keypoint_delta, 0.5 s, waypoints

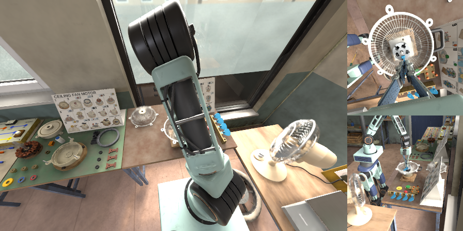R 82 598 466, 4 100 2, -19 -1 98, 3. Base. Camera 789, 0 75 66, 100 0 0

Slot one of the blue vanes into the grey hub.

R500509499499500506501500497 B500500500
